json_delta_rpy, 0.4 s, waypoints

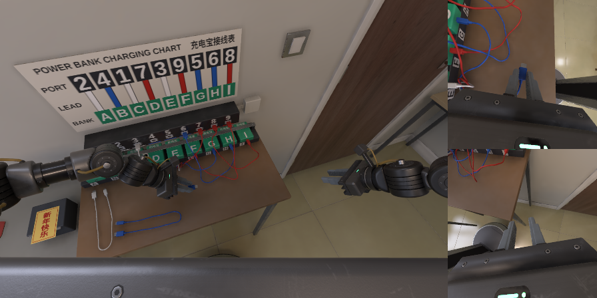R 421 -350 163, 43 40 -81, 68 -73 0, 27. L 415 128 89, 10 -61 -78, -98 -18 2, 16. Base. Head 0 56. Camera 122 0 770, 56 0 -83, 0 -100 0

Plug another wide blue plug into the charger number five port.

{"right": {"position": {"x": -0.1, "y": 0.1, "z": 0.0}}, "left": {"position": {"x": 23.0, "y": 17.3, "z": 36.9}, "rotation": {"roll": -2.0, "pitch": 1.9, "yaw": 27.3}, "grip": 0.00}, "base": {"forward": -0.1, "left": 0.0, "turn_left": 0.0}}
